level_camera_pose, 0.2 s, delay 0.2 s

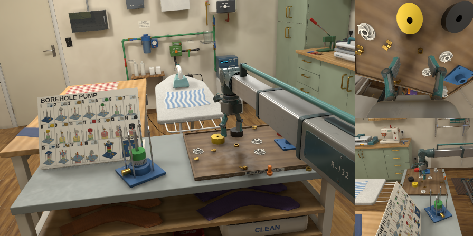R 181 499 1148, 0 100 0, 84 0 54, 67. Camera 581, -3 35 94, 100 8 0
R545625537500600500584500554067

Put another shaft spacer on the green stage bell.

R550627539500600500584500554067
